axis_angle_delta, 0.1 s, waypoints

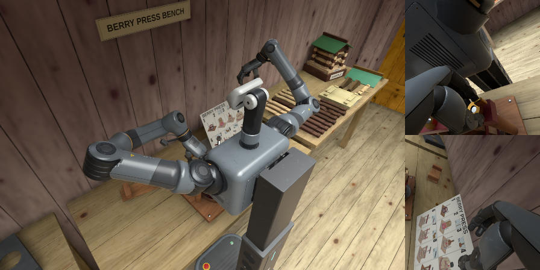R 424 -438 403, 0 0 -100, 62 78 0, 47, tips 17 15 124, 26 79 125, 6 78 124, -13 40 66. L 230 97 286, 1 0 -100, 93 36 1, 18, tips 18 -27 123, 25 -61 125, 6 -62 124, -14 -42 56. Base. Camera -313 520 1057, 58 -49 -66, -65 -76 -1

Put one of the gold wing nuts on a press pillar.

right position: 0.1 0.0 0.0; gripper: 4.7; thumb: 0.0 0.0 0.0; index: 0.0 0.0 0.0; middle: 0.0 0.0 0.0; ring: 0.0 0.0 -0.1
left position: 0.2 0.1 -0.2; rotation: 0.01 -0.01 -1.00 37.2; gripper: 0.3; thumb: 0.2 -1.4 -0.4; index: -0.1 0.8 -0.2; middle: 0.0 0.5 -0.2; ring: 0.0 0.0 0.0
base: 0.0 0.0 0.0
